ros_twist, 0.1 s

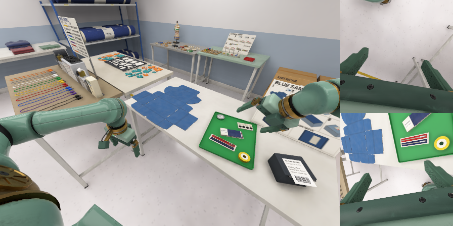R 597 -74 1089, 33 47 -82, -3 -86 -50, 110. L 336 356 957, 0 0 -100, 0 100 0, 110. Base. Head 27 40. Camera 128 39 1427, 68 35 -64, 46 -89 0

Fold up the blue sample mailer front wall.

right_twist: {linear: {x: 0.004, y: -0.014, z: 0.009}, angular: {x: 0.01, y: 0.03, z: -0.12}}
right_gripper: {position: 0.110}
left_twist: {linear: {x: 0.000, y: 0.000, z: 0.000}, angular: {x: 0.00, y: 0.00, z: 0.00}}
left_gripper: {position: 0.110}
cmd_vel: {linear: {x: 0.000, y: 0.000}, angular: {z: 0.00}}
head: {pan: 0.00, tilt: 0.00}
